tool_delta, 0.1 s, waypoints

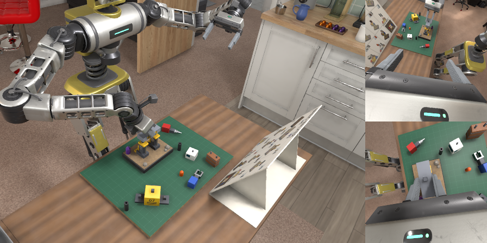R -51 730 800, 34 85 41, 76 0 -65, 31. L 197 524 1151, -46 59 -66, -82 0 57, 110. Base. Camera 1666, 6 64 76, 99 -10 0

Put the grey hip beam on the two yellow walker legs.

R497500505500500501490 L500500500 B500500500
